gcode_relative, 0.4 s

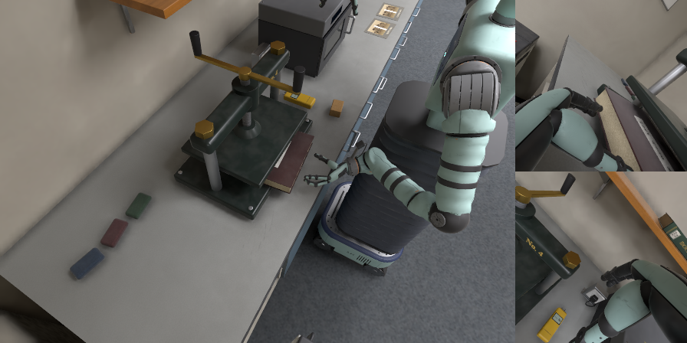R 397 80 459, 0 0 -100, 100 0 0, 81, tips 13 -10 103, 18 89 104, 3 90 105. L 299 347 72, 99 7 -8, 8 -98 18, 81, tips 12 8 104, 18 -84 106, 3 -87 106. Camera 173 946 894, 28 -49 -82, -87 -49 0

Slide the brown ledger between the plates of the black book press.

T2 G91 G1 X28.0 Y0.0 Z-3.0 A8.4 B3.3 C-3.0 S80.6
T2 M100 (index) 0.0 -1.1 -0.2
T2 M100 (middle) 0.0 -1.7 0.1
